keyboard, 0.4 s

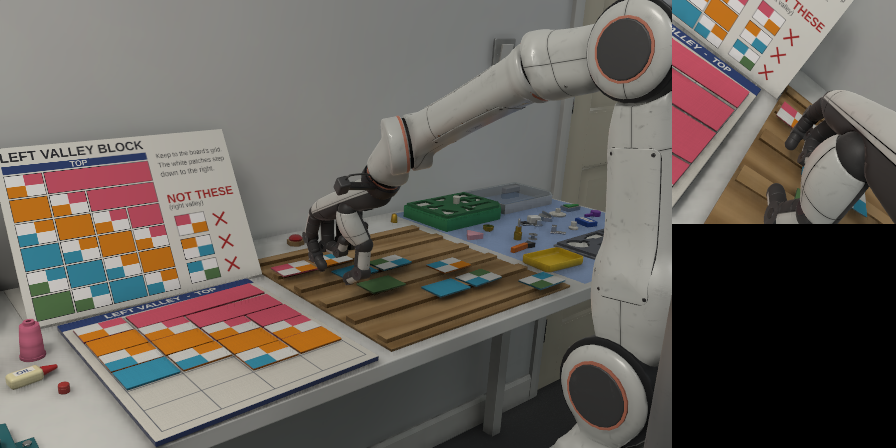R 6 434 1094, -2 100 1, -63 -2 78, 34, tips 21 28 161, 22 105 162, 9 62 105, -14 57 93, -31 56 84. Base. Camera 479, 1 30 96, 100 -2 0

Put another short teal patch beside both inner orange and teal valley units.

> d31 f8 w76 k1 l1
